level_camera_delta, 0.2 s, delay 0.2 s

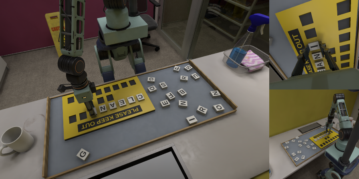R -230 600 410, 0 100 0, -34 0 94, 41. Base. Camera 1400, -3 74 67, 100 4 0

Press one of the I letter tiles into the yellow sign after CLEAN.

R500500500500500500510 B500500500
